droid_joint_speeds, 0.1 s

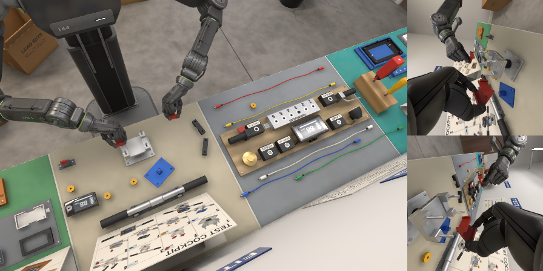R joints 25 38 -46 120 41 -46 -43, 482 -42 167, 64 10 -76, 2 99 15, 11, tips 11 23 104, 14 56 105, 5 38 53, -9 36 47, -18 35 42. L joints 13 61 -33 122 76 -32 -70, 463 167 173, 65 -15 -74, 3 98 -17, 11, tips 13 -24 104, 13 -57 105, 6 -38 53, -8 -35 47, -18 -35 43. Torso joints 803. Base. Camera 866 8 1015, -32 25 -92, 43 90 9

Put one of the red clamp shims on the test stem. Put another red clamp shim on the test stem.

[-0.14, -0.03, -0.12, -0.27, -0.07, 0.33, -0.15, 1.00, 0.000, 0.000, 0.000, 0.000, 0.000, 0.000, 0.000, 0.000, 0.000, 0.000, 0.000, 0.000, 0.000, 0.000, 0.000, 0.00, 0.00, 0.00, 0.00, 0.01, 0.01, -0.01, 1.00, 0.000, 0.000, 0.000, 0.000, 0.000, 0.000, 0.000, 0.000, 0.000, 0.000, 0.000, 0.000, 0.000, 0.000, 0.000, 0.001, 0.000, 0.000, 0.00]
